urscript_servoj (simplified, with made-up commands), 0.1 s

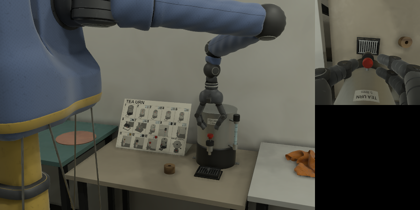R joints 82 50 -102 98 -74 -8 39, 741 -359 257, -1 0 -100, -14 99 0, 37, tips 0 -30 176, 15 29 178, -15 29 178. Torso joints 922. Base. Camera -774 -907 779, 85 47 -26, 48 -88 -1
servoj([1.4339, 0.8778, -1.7735, 1.7065, -1.2833, -0.1326, 0.6747])
rq_move(193)
set_thumb([0.000, -0.030, 0.176])
set_index([0.015, 0.029, 0.178])
set_middle([-0.015, 0.029, 0.178])
set_torso([0.922])
set_base([0.000, 0.000, 0.0000])

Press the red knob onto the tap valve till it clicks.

servoj([1.5033, 0.9235, -1.8214, 1.8085, -1.2935, -0.1099, 0.7300])
rq_move(192)
set_base([0.000, 0.000, 0.0002])
